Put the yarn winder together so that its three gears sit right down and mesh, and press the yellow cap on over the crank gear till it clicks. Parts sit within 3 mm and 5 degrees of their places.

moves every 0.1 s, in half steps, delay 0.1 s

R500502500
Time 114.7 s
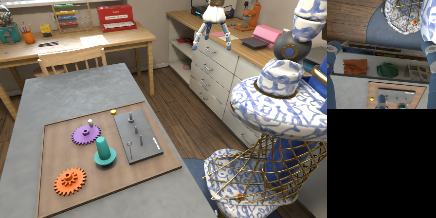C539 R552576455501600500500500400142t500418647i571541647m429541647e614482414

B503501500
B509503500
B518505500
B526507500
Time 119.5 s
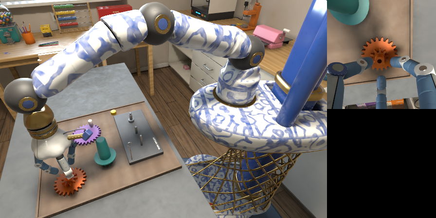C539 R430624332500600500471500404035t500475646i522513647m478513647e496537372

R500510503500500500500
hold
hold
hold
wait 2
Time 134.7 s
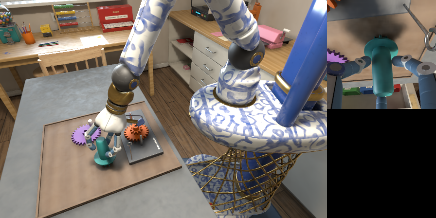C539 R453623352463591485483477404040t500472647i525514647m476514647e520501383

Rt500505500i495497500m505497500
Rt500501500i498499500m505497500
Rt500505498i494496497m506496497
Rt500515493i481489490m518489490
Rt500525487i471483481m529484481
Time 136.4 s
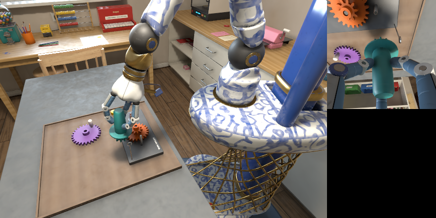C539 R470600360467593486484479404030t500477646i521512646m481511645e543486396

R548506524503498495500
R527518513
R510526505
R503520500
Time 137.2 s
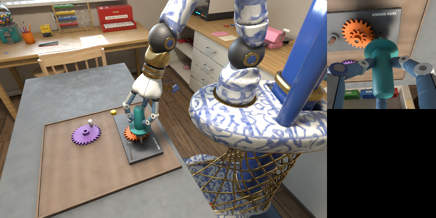C539 R482603366470595487485482403030t500477646i521512646m481511645e549484398

hold
hold
R499504498
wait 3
R500510500497500500500
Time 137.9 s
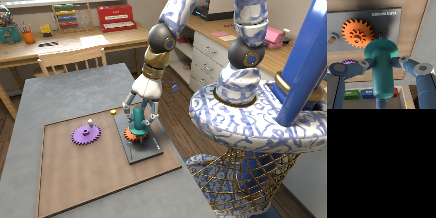C539 R482603366470595487484482403030t500477646i521512646m481511645e549484398

R500518500497502500500
R500520500
R500520500
R500524500
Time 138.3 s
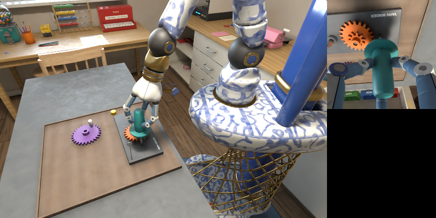C539 R482607366471594486484480403030t500477646i521512646m481511645e546485398

R500528500
R502520499
R502508499
hold
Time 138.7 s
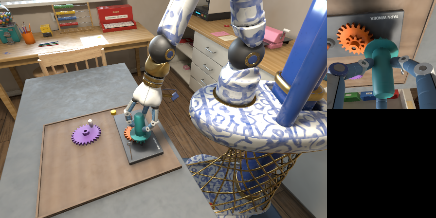C539 R482610366470594486484480403030t500477646i521512646m481511645e543486396

hold
R500514500
R500524500
R499530498
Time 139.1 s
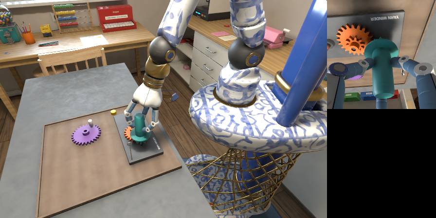C539 R482613366471595486484480403030t500477646i521512646m481511645e541487395

R499530498
R502528499
R502522499500498500500t501519491i475484486m522487488
R500514500t500507497i491494496m508495497
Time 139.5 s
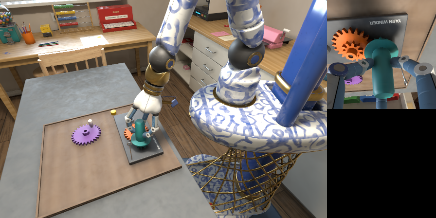C539 R482618366471595486484481403030t500477646i522512646m481511645e536489393

Rt500499500i500501500m499500500
R502504499t500499500i501501500m499501500
Rt500499500i501501500m499501500
R500504500t500498500i502501500m499501500
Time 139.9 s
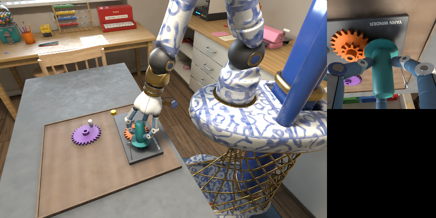C539 R482619366471595486485480403035t500475646i523514646m479512646e535489392

Rt500494500i505502500m495503500
Rt500489500i510505500m490506500
Ri508504500
Ri504503500
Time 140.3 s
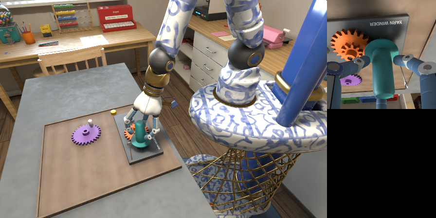C539 R481619366471595486484480403050t500467646i530517647m473516646e535490392

hold
R502492499
R502474499
R502450499
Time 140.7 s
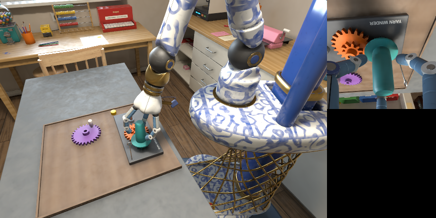C539 R482617366471595486484481403057t500464646i532519647m468518646e536489393

R499432498
R493430501
R484436503t500501500i499499500
R468460506503492497500t500506500i494496500m505497500
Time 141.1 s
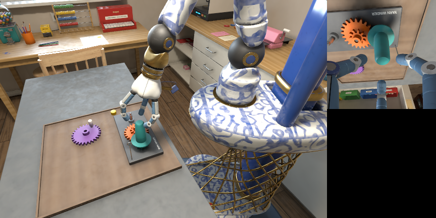C539 R481602366470594486484480403057t500464646i532519647m468519646e548485399

R455490510506482495500t500502500i498499500m501499500
R438516514509476492500t500508498i488493496m511493497
R425534521511474491500t500502500i498499500m501499500
R416546523511472491500t500503501i497498501m503499501e404542512
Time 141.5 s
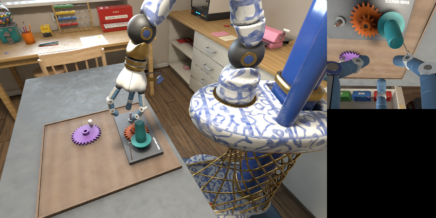C539 R470600369477597487497486401043t500470645i525514645m474515645e542486401

R412550524511470491500t500502501i500500502m501500502
R412548524511470491500t500503501m503499501
R410548525511472491500t500509497i488493495m512493496
R410550525512472492500t500501500i499500500m501499500
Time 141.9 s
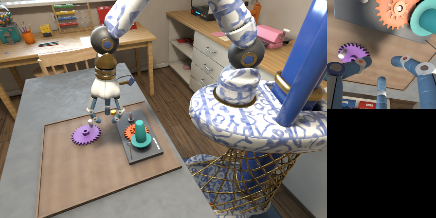C539 R451610375489599490519493402039t500473647i524514647m476514647e520498405

R412550524512470492500
R418546522512472492500i505503502
R428540518510476494500
R445532513507482496500
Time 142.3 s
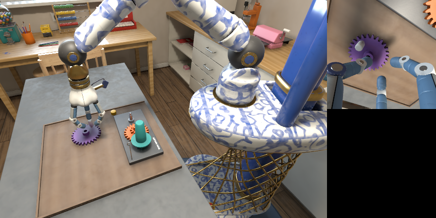C539 R431621381499600498541499409037t500473646i523513646m477513646e499520405

R463522509504488499500
R481512503503494500500
hold
hold
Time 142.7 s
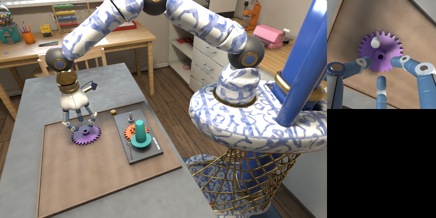C539 R426624382500600500546500411037t500473646i523514646m477513646e495526404

hold
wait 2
R498500501
hold
hold
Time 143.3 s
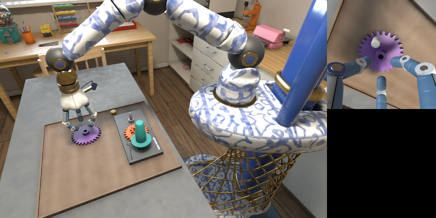C539 R426624382500600500546500411038t500473646i523514646m477513646e495526404

R501512502t500501500i499499500m501499500
R503524503t500503499i497498499m504498499
R500534503t500501500i499499500m501499500
R501540502t500503500i496498499m504498499
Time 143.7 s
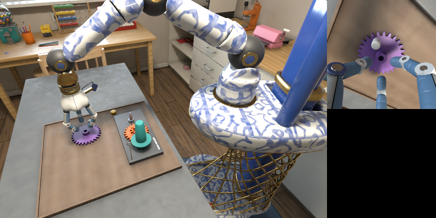C539 R426626383500600500546500411035t500474646i522513646m478513646e495527404

R501536502t500500501i501500501m499501501
R500526500t500501501i499499501m501499501
R500518500t500504500i497498500m503498500
R500510500t500505500i496498500m505497500
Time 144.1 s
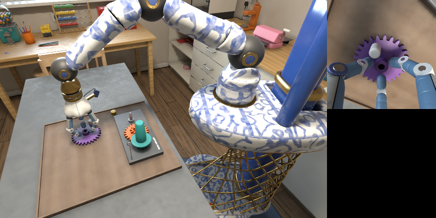C539 R426633383500600500546500411033t500475647i521512647m479512647e493531404

Rt500506500i495498500m505497500
Rt500505500i496498500m504498500
Rt500500499i496497500m505497500
Rt500506498i494496497m507496497
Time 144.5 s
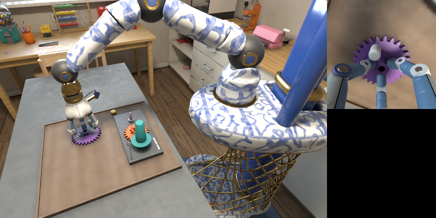C539 R426634383500600500546500411022t500481647i517510647m484509647e493531404

Rt500516492i482489489m519489488
Rt500525486i471484479m528484478
R500502500t500527484i469483476m531483476
Rm530483477
R500500500t500525486m530484478
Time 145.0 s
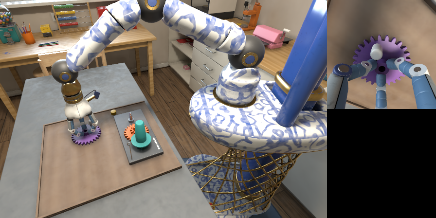C539 R426634383500600500546500411018t500483646i515509646m486507646e493531404

R500486500t500522488i472483480m527486481
R503468500t500517491i478485485m522490486
R514446504
R530434511
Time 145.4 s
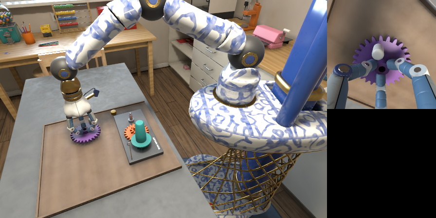C539 R426631383500600500546500411018t500483646i515510646m485507646e494529404

R555442521t500518491i477485484m524489485
R578458528502498499500t500521489i474483481m527487482
R591472532t500523487i471481478m529486479
R597484535500498497500t500524486i470481476m531485478
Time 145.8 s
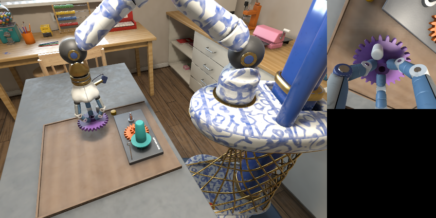C539 R440617388499600501547501412018t500483646i515509646m486507646e507510409

R598488536500498497500
R595490536500498497500
R582494529500498497500
R565500523
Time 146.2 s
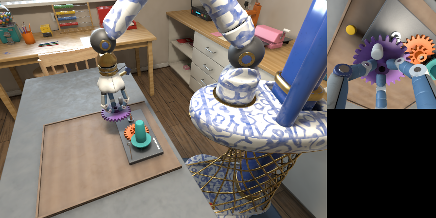C539 R459614394499600501548501412018t500483646i515509646m486507646e518500412

R540512515
R518522505
R505518503
R501508502502498499500
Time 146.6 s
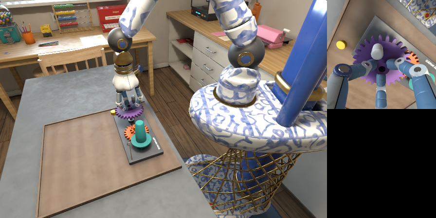C539 R468616398500600501548500412018t500483646i515509646m486507646e523497413

hold
hold
R499506498500498497500i470480476m531486478
R499508498500494497500
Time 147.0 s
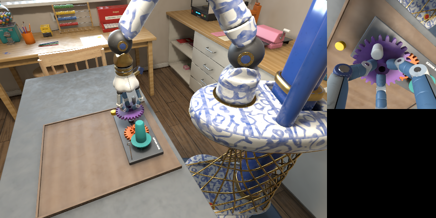C539 R468617398501600501549501413018t500483646i515509646m486507646e522497413

R499512498
R500516500500498500500
R500524500
R500530500
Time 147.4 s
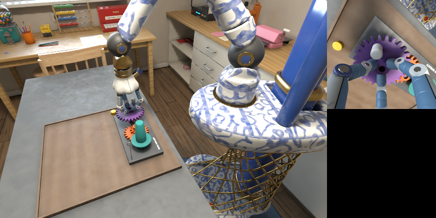C539 R468619398502600501552500414018t500483646i516509646m486508646e520499414

R502520499
hold
hold
R500510500500502500500
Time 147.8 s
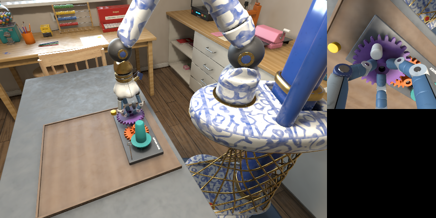C539 R468623398502600501552500414018t500483646i516509646m486508646e518500414

R500516500500506500500
R500518500
R500518500t500519490i475485483m524490485
R500514500t500507497i491495496m509496496
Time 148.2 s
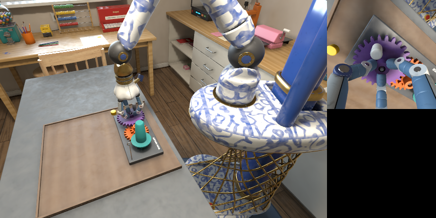C539 R468626398502600501549500413018t500483646i516509646m486508646e516502413

Rt500499500i501500500m499500500
Rt500499500i501500500m499500500
Rt500498500i501500500m499501500
R500504500t500498500i501501500m499501500
Rt500495500i504503500m495503500
